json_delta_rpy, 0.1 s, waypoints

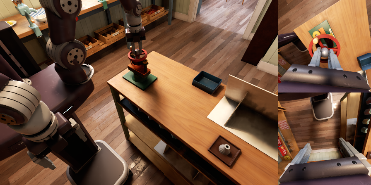R 285 -9 265, 0 0 -100, 0 100 0, 94. L 55 546 212, 0 1 -100, 66 75 0, 27. Base. Camera 579 22 693, -48 46 -75, 75 66 -7

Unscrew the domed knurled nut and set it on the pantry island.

{"right": {"position": {"x": 0.0, "y": 0.3, "z": -0.4}, "rotation": {"roll": 0.1, "pitch": 0.0, "yaw": 0.0}}, "left": {"position": {"x": 0.5, "y": 0.2, "z": -0.8}, "rotation": {"roll": -0.1, "pitch": -0.5, "yaw": 27.5}, "grip": 0.00}, "base": {"forward": -0.1, "left": 0.2, "turn_left": 0.0}}
